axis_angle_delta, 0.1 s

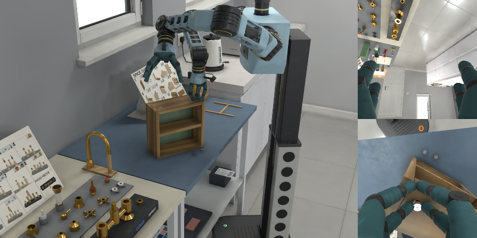R 317 -38 1085, 0 -1 -100, 55 84 0, 0, tips 19 -8 129, 19 6 128, -19 13 130, -19 -13 131. L 474 327 1326, 7 70 -71, -100 9 0, 112, tips 19 66 131, 19 -66 131, -19 -66 131, -19 65 132. Base. Camera 454 1830 1869, -2 -90 -43, -100 3 0

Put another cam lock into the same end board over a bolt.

right position: 0.0 0.0 0.0; thumb: 0.0 -0.3 0.0; index: 0.0 0.3 0.0; middle: 0.0 -0.4 -0.2; ring: 0.0 0.4 -0.2
left gripper: 11.1; thumb: 0.0 -0.1 0.0; index: 0.0 0.0 0.0; middle: 0.0 0.0 0.0; ring: 0.0 0.0 0.0
base: 0.0 0.0 0.0
